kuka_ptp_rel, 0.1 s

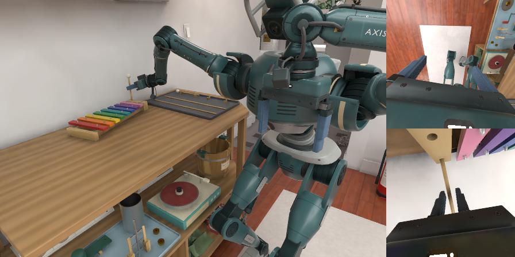R joints 139 50 103 91 150 54 46, 181 -855 128, 45 -84 -29, 88 47 0, 24. L joints 135 50 -105 112 124 -98 61, 364 202 250, 0 0 -100, 0 -100 0, 110. Torso joints 262. Base. Camera 802 433 476, -58 -71 -41, -76 65 -4

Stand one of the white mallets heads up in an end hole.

R: PTP_REL {A1 0.42, A2 -1.13, A3 -0.84, A4 1.88, A5 -0.09, A6 0.89, A7 0.09}
L: PTP_REL {A1 -0.01, A2 0.06, A3 -0.01, A4 0.02, A5 -0.02, A6 0.00, A7 -0.04}
